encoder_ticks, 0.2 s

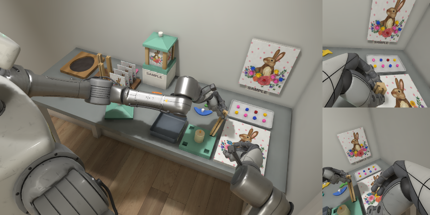R joints 6 39 19 112 -117 70 -139, 571 -328 209, 25 70 -67, 94 -34 0, 30, tips 15 27 134, 25 74 135, 6 74 135, -11 74 131. L joints 57 5 -55 74 17 -65 115, 746 -185 148, 16 -67 -72, -90 -41 18, 15, tips 16 -36 134, 25 -67 135, 7 -67 135, -11 -46 60. Torso joints 798. Base. Camera 38 -484 892, 52 48 -71, 69 -72 3
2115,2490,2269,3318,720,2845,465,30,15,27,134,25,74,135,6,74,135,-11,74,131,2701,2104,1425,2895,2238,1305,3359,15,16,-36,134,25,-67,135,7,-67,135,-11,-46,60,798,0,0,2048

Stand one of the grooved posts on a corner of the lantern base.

2115,2490,2269,3318,720,2845,465,30,14,27,134,25,73,135,6,74,135,-11,74,131,2699,2100,1423,2882,2232,1317,3359,0,15,-53,128,25,-57,133,6,-59,132,-11,-46,60,798,0,0,2048
